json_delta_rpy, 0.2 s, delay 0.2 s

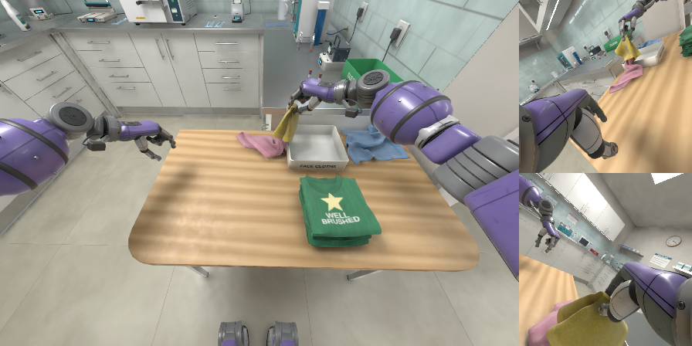R 690 -117 985, 28 47 -84, 43 72 54, 0, tips 16 39 123, 16 59 125, 7 45 63, -10 43 56. L 573 311 905, 7 -18 -98, -76 63 -17, 27, tips 15 -17 125, 15 -76 126, 6 -43 74, -10 -40 66. Base. Head 0 52. Camera 161 0 1308, 62 0 -78, 0 -100 0

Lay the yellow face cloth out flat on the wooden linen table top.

{"right": {"position": {"x": -0.1, "y": 0.7, "z": -0.3}}, "left": {"grip": 0.28}}
